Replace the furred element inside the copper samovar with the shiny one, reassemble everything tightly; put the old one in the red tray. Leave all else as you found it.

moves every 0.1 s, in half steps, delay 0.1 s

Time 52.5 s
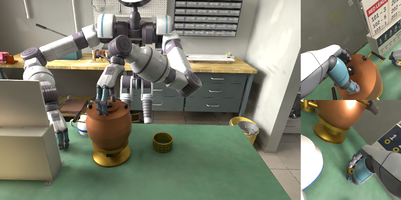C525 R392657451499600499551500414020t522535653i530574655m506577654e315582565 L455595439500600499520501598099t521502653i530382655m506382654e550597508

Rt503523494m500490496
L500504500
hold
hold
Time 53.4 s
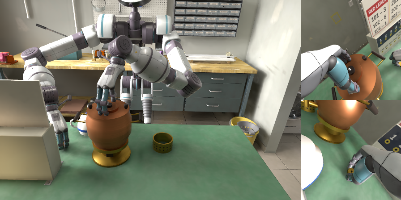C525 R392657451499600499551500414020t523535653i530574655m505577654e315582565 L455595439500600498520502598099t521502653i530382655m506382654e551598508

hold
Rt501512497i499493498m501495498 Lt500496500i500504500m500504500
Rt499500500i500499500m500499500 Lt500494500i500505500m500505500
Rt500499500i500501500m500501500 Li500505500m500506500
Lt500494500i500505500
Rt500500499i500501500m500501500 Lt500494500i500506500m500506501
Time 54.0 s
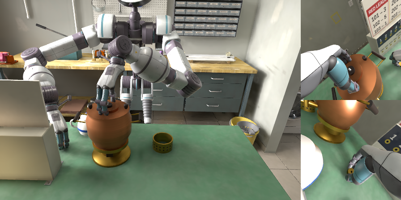C525 R392657451499600499551500414023t523533654i530575655m505577655e315582565 L455595439500600499520501598092t521498653i530387654m506384654e550598508

Ri500501500m500501500 Lt500494500i500505500
Rt500496500i500505500m500505500 Lt500494500i500505500m500505500
Rt499493500i500511500m500509500 Lt500499500i501500500m500505500
Rt499491500i500513500m500511500 Lm500505500
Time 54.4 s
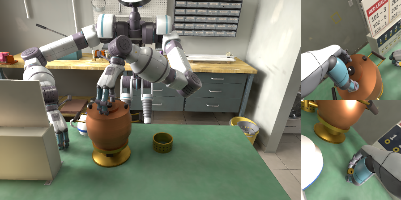C525 R392657451499600499551500414027t523532653i530577655m505580655e315582565 L455595439500600499520501598084t521494653i530391654m506387654e550598508

Rt499495500 Lm500505500
Rt499499500
Rt500501500 Li499500500m500505500
Lm500505501
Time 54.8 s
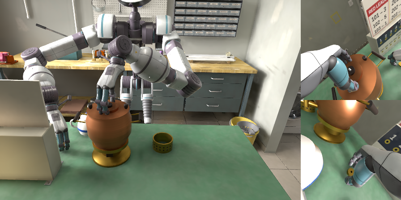C525 R392657451499600499551500414045t521525653i530590655m505591655e315582565 L455595439500600499520501598082t521494653i530390654m506392654e550598508

Lt500498500i499502500m500500501
Lt500489500i500507500m500503500
Lt501479500i500513500m500505500
Lt501473499i500517500m500508500
Lm500509500
R500492500 Lt501474498i500517499m500510499
R500476500
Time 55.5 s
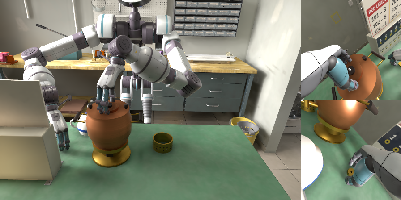C525 R392657451499600499551500414045t522525653i530590655m505591655e315582565 L455595439500600499520501598079t521491653i530392655m506393654e550598508

R502452500 Lm500509499
R505432503500502498500
R507416507500504498500
R511410512502508500500e488464502 L500506500
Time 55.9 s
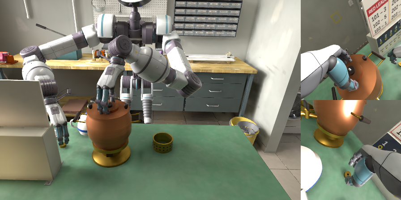C525 R393647452500600499550499413045t522525653i530590655m505591655e313579566 L455595439500600499520501598078t521492653i530392654m506393654e550598508

R515406515502508500500 L500502500
R518404517502510500500 L500498500e503492495
R518404521502510500500 L500490500
R520402520500512500500 L500480500
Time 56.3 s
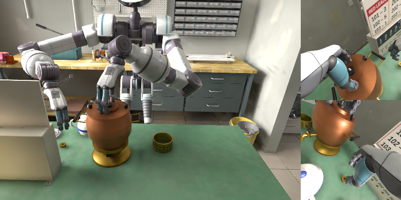C525 R396628455500600500544500410045t522525653i530590655m505591655e311572567 L455595439500600500520500598078t521491653i530392654m505393654e550597508

R520398520500512500500 L500462500
R521400522502512500500 L500444500
R519400523502512500500e501470485 L502436500
R519400523502512500500e503470483 L502446498
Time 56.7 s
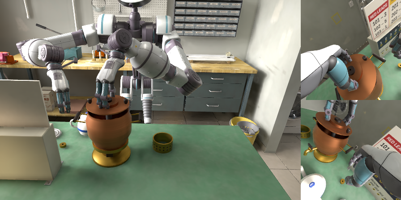C525 R400607459500600500537500407045t522525653i530590655m505591655e310568566 L455587439500600500520500598078t521491653i530392654m505393654e550594506

R518402521500510500500e504472481 L512460487500502500500
R520410520502510500500 L525472474500508500500
R517424515502510500500 L544478456500512500500
R515440511 L560480441500518500500
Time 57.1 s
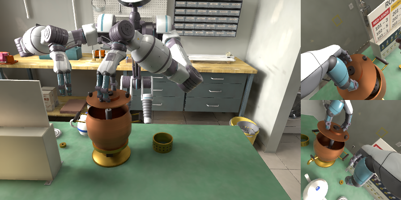C525 R403588464500600500529500404045t522525653i530590655m505591655e311562562 L458580435500600500523500597078t521491653i530392654m505393654e550588504

R507464507500504502500 L573488428500520500500
R503486504 L580494421500522500500
L580500419500524500500
L580508419498526500500
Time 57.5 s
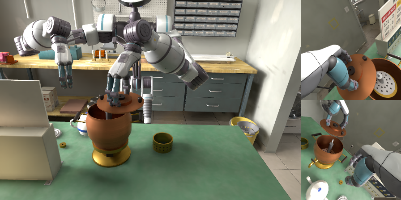C525 R405581465500600500526500404045t522525653i530590655m505591655e312560559 L473578421501600501537499593078t521491653i530392654m505393654e557584504

L575522424498528502500
L570540433498528502500
L558560444498528500500t503474498i498517499m501508499
L548576454498528500500e515514511
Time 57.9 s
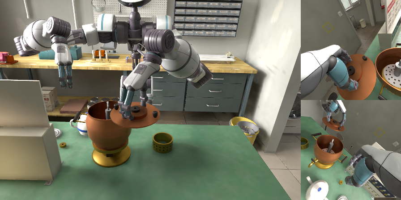C525 R405581465500600500527500404045t522525653i530590655m505591655e312561559 L487584406500600500555500584078t521491653i530392654m505393654e562583505

L536592464500530500500
L527602474500530500500
L517614484500528500500
L510614490498526500500
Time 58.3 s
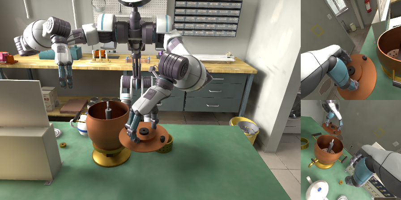C525 R405581465500600500527500404045t522525653i530590655m505591655e312560559 L494603399500600501571499570078t522491653i529392654m505393654e564587507

L504612497498524500500
L500610500498522500500
L498604502500520500500
L498598502500520500500
